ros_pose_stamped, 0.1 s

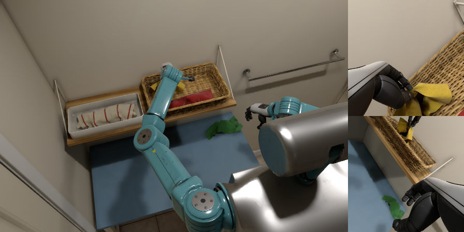R 417 -153 433, 0 0 -100, 95 33 0, 44, tips 15 17 124, 21 76 125, 4 77 125. L 696 165 530, 24 0 -97, -97 2 -24, 0, tips 16 -42 122, 22 -57 124, 3 -56 124. Base. Camera -164 346 1386, 60 -14 -79, -27 -96 -3
right_pose: {position: {x: 0.4173, y: -0.1534, z: 0.4327}, orientation: {x: 0.580, y: 0.814, z: 0.002, w: 0.001}}
right_gripper: {position: 0.0440}
right_thumb: {thumb_x: 0.0149, thumb_y: 0.0175, thumb_z: 0.1239}
right_index: {index_x: 0.0214, index_y: 0.0764, index_z: 0.1254}
right_middle: {middle_x: 0.0039, middle_y: 0.0766, middle_z: 0.1254}
left_pose: {position: {x: 0.6959, y: 0.1646, z: 0.5303}, orientation: {x: -0.695, y: 0.709, z: -0.086, w: 0.085}}
left_gripper: {position: 0.0000}
left_thumb: {thumb_x: 0.0160, thumb_y: -0.0422, thumb_z: 0.1223}
left_index: {index_x: 0.0216, index_y: -0.0567, index_z: 0.1244}
left_middle: {middle_x: 0.0032, middle_y: -0.0556, middle_z: 0.1238}
base: {forward: 0.0000, left: 0.0000, turn_left: 0.000}

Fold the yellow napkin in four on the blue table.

right_pose: {position: {x: 0.4173, y: -0.1534, z: 0.4326}, orientation: {x: 0.580, y: 0.814, z: 0.002, w: 0.001}}
right_gripper: {position: 0.0441}
right_thumb: {thumb_x: 0.0150, thumb_y: 0.0173, thumb_z: 0.1239}
right_index: {index_x: 0.0213, index_y: 0.0765, index_z: 0.1254}
right_middle: {middle_x: 0.0039, middle_y: 0.0767, middle_z: 0.1254}
left_pose: {position: {x: 0.6808, y: 0.1596, z: 0.5197}, orientation: {x: -0.696, y: 0.710, z: -0.074, w: 0.073}}
left_thumb: {thumb_x: 0.0196, thumb_y: -0.0722, thumb_z: 0.1053}
left_index: {index_x: 0.0195, index_y: -0.0350, index_z: 0.1140}
left_middle: {middle_x: 0.0045, middle_y: -0.0464, middle_z: 0.1190}
base: {forward: -0.0001, left: 0.0000, turn_left: 0.000}
